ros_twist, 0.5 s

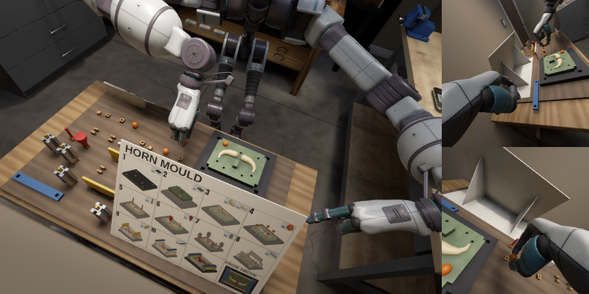R 728 -150 906, 4 -2 -100, 97 -23 4, 3, tips 21 41 153, 25 74 155, 9 55 80. L 928 302 954, 3 -14 -99, -26 96 -14, 0, tips 44 -96 117, 40 -136 150, 8 -50 80. Base. Camera 1135 -41 1494, -57 1 -82, -16 98 13

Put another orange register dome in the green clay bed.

right_twist: {linear: {x: 0.064, y: 0.202, z: -0.016}, angular: {x: 0.00, y: 0.00, z: 0.00}}
right_gripper: {position: 0.000}
right_thumb: {thumb_x: 0.000, thumb_y: 0.000, thumb_z: 0.000}
right_index: {index_x: 0.000, index_y: 0.000, index_z: 0.000}
right_middle: {middle_x: 0.000, middle_y: 0.000, middle_z: 0.000}
left_twist: {linear: {x: 0.000, y: 0.000, z: 0.000}, angular: {x: 0.00, y: 0.00, z: 0.00}}
left_gripper: {position: 0.000}
left_thumb: {thumb_x: 0.000, thumb_y: 0.000, thumb_z: 0.000}
left_index: {index_x: 0.000, index_y: 0.000, index_z: 0.000}
left_middle: {middle_x: 0.000, middle_y: 0.000, middle_z: 0.000}
cmd_vel: {linear: {x: 0.000, y: 0.000}, angular: {z: 0.000}}
